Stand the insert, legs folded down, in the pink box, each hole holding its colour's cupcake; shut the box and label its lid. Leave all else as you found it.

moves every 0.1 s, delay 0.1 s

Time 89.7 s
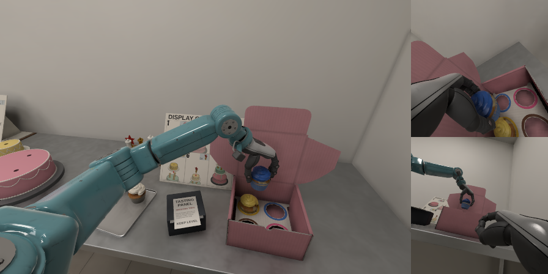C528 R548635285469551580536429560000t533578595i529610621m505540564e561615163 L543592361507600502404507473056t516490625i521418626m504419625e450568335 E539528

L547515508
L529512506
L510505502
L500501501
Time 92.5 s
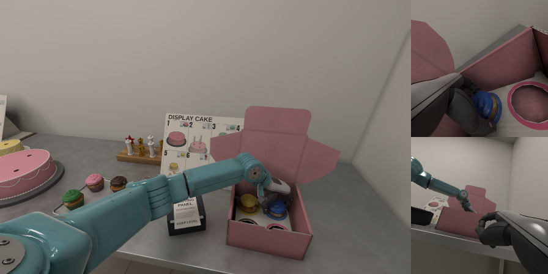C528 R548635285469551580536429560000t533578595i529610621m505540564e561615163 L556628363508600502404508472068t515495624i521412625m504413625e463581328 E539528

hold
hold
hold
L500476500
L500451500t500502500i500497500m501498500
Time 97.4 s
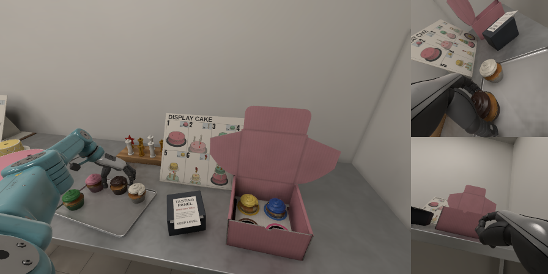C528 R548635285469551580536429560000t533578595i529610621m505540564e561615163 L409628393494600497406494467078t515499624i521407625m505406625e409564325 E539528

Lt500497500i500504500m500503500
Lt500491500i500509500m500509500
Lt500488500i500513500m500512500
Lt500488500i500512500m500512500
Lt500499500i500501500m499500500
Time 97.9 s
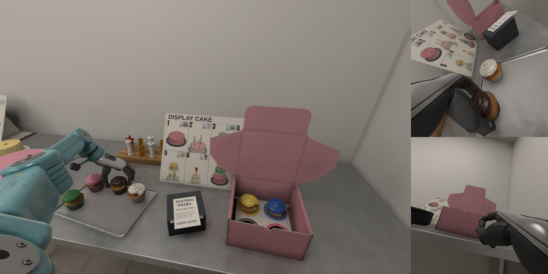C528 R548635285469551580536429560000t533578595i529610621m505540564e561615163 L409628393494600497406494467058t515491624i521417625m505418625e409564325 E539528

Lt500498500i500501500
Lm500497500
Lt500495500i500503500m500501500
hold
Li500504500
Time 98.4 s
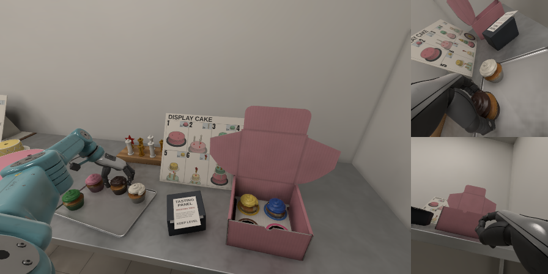C528 R548635285469551580536429560000t533578595i529610621m505540564e561615163 L409628393494600497406494467058t515490624i521417625m504417625e409564325 E539528

L500501500t501496500m500501500
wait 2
L500486500
L501471500e480482491
L508459499
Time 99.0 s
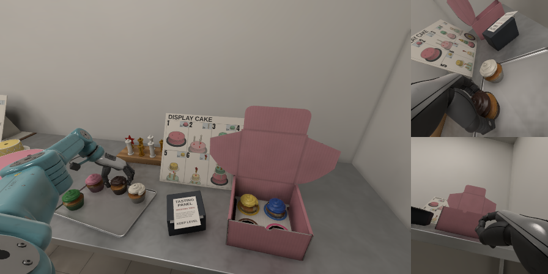C528 R548635285469551580536429560000t533578595i529610621m505540564e561615162 L409624393494600497406494467057t515490624i521417625m504417625e405560323 E539528

L519455497
L530457494
L537463489
L544471485
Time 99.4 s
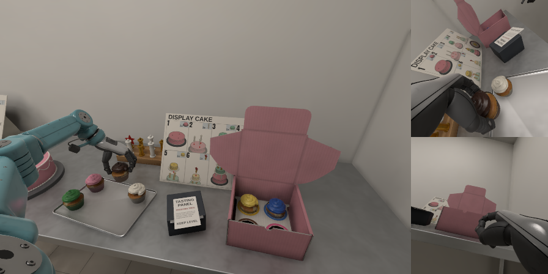C528 R548635285469551580536429560000t533578595i529610621m505540564e561615163 L418607391494600497406493467057t515489625i521417625m504417625e396549317 E539528

L548478482
L550484481
L550488480
L551491479
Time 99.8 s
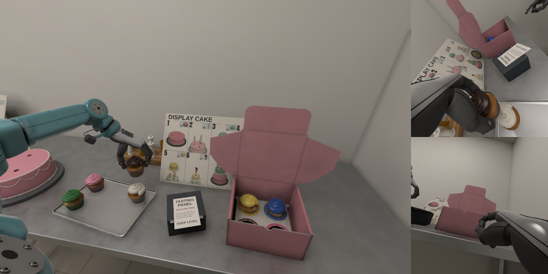C528 R548635285469551580536429560000t533578595i529610621m505540564e561615163 L438598384494600497406493467057t515489625i521417625m504417625e393542314 E539528

L551493479
L551495479
L551496479
L551497479
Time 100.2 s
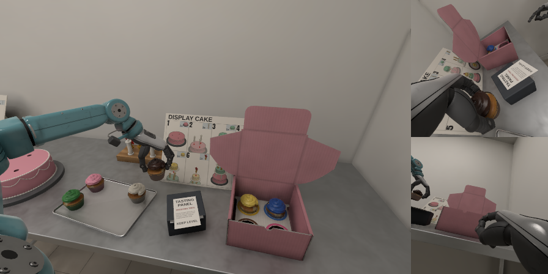C528 R548635285469551580536429560000t533578595i529610621m505540564e561615163 L459595375494600497406493467057t515489625i521418625m504417625e395545316 E539528

L551498479
L551499479
L551499479
L551500479
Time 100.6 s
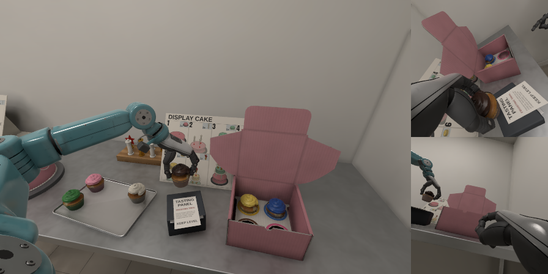C528 R548635285469551580536429560000t533578595i529610621m505540564e561615163 L481595366494600497406493467056t515489625i521418625m504417625e403557323 E539528

L551500479e534522518
L551500479
L551501479
L551502478
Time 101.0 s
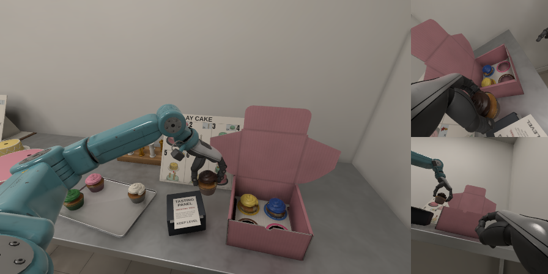C528 R548634285469551580536429560000t533578595i529610621m505540564e561615162 L502594357494600497406493467056t515489625i521418625m504417625e419566330 E539528

L551502479
L551503480
L547505481
L530504488
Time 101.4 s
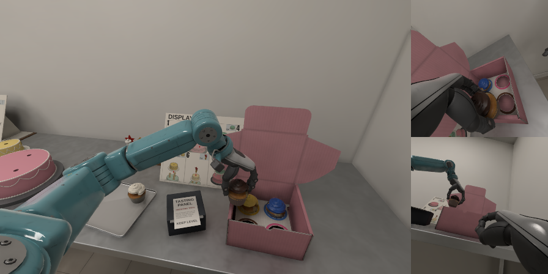C528 R548634285469551580536429560000t533578595i529610621m505540564e561615162 L524596348494600497406493467056t515489625i521418625m504417625e439572333 E539528

Lt500497500i499504500m500501500
L500500500
hold
Lt501496500m500501500
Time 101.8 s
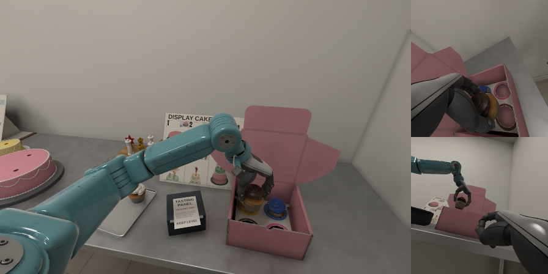C528 R548634285469551580536429560000t533578595i529610621m505540564e561615162 L529597346494600497406494467056t515489625i521418626m504418625e442572333 E539528

L500507500
L500521500
L500532500
L500536500
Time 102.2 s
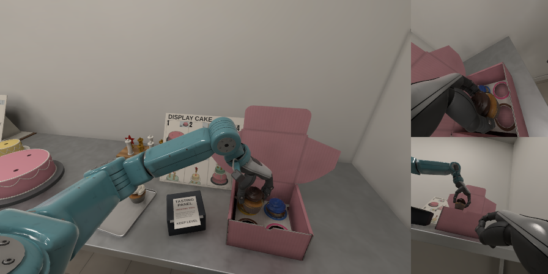C528 R548634285469551580536429560000t533578595i529610621m505540564e561615162 L529602346494600497406494467055t516489625i521418626m504419625e440575332 E539528

L500536500
L500535500
L500533500
L500529500t499496500
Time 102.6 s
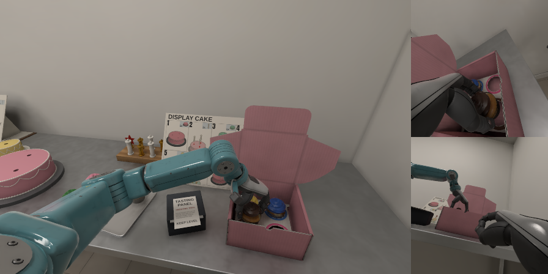C528 R548634285469551580536429560000t533578595i529610621m505540564e561615162 L529617346494600497406494467055t516488625i521419626m504419625e438581329 E539528

L499523500
L499517499
L499511499
L500507500
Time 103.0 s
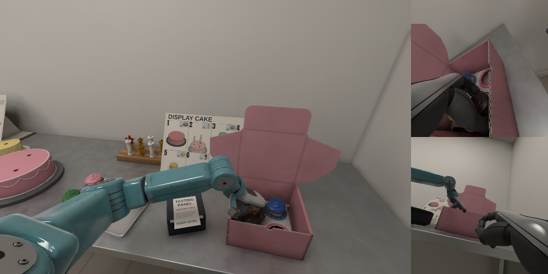C528 R548634285469551580536429560000t533578595i529610621m505540564e561615162 L529626345494600497406494467054t515488625i521418626m504419625e438584327 E539528

L500504500t500498500i500502500
Lt500501500i500499500
Lm500499500
Lt500502500i500498500m500498500
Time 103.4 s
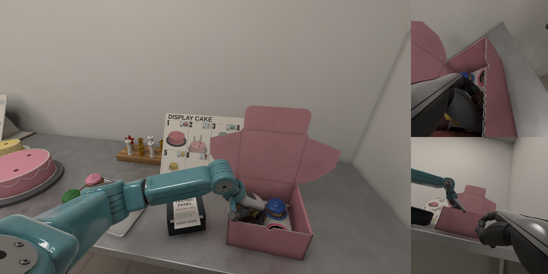C528 R548634285469551580536429560000t533578595i529610621m505540564e561615162 L529628345495600497406494467056t515489625i521418626m504419625e438584327 E539528

Lt500502500i500498500m500497500
Lt500503500i500497500m500496500
Lt500506500i500494500m500493500
hold
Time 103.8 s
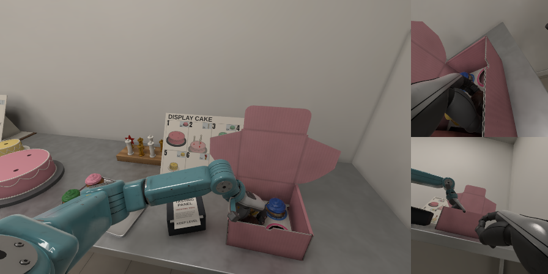C528 R548634285469551580536429560000t533578595i529610621m505540564e561615162 L529628345494600497406494467063t514492625i521414626m504414625e438584327 E539528

hold
Lt501502500
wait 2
L500475500e501488506
L500450500t500504500i500496500m500497500e502478511
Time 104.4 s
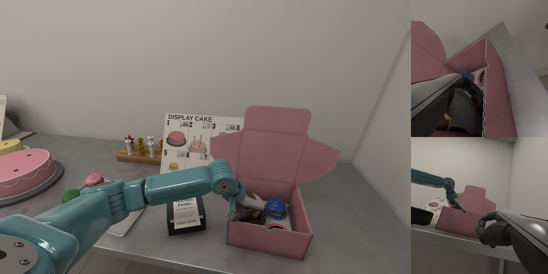C528 R548634285469551580536429560000t533578595i529610621m505540564e561615162 L529627345494600497406493467071t515496625i521411626m504410625e438583328 E539528

L498439501500499500500
L493446504m500497500
L476465514
L458486525
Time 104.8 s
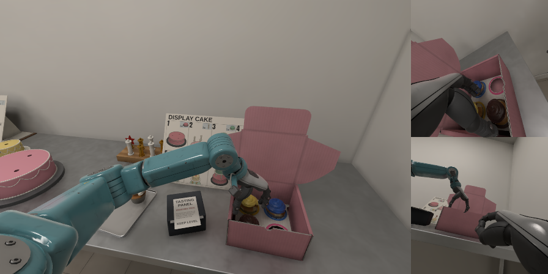C528 R548635285469551580536429560000t533578595i529610621m505540564e561615163 L527604347495600497406494466078t515500625i521407626m504407625e436574332 E539528

L448499531
L447502532
L447503530
L446503530
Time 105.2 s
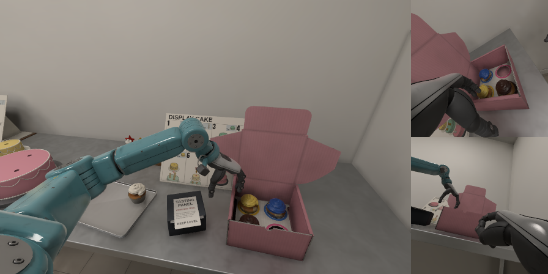C528 R548635285469551580536429560000t533578595i529610621m505540564e561615163 L505603360495600497406494466079t515500625i521407626m504407625e417568328 E539528

L446503529
L446503528
L446503527
L445503526
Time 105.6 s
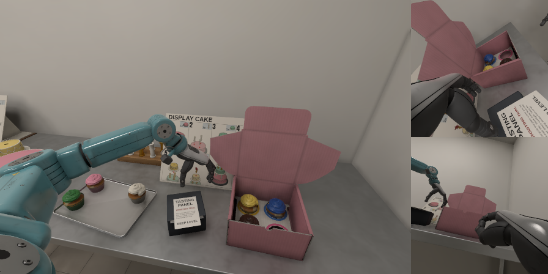C528 R548635285469551580536429560000t533578595i529610621m505540564e561615163 L482604372495600497406494466079t515500625i521407626m504407625e405560323 E539528

L444503525
L444503525
L443503523500499501500
L443502522501497501500
